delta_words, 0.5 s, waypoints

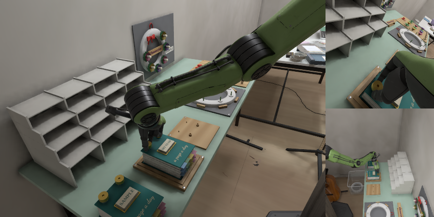R -67 438 496, -12 99 -5, 29 8 95, 10, tips 15 29 125, 15 64 125, 7 45 63, -10 43 56. Base. Camera 518, -3 53 85, 100 5 0

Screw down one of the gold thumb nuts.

R left 1 up 1 away 1 tipaway 1 ccw 32 open 6t500497500i500503500m500499501r500500500 B500500500
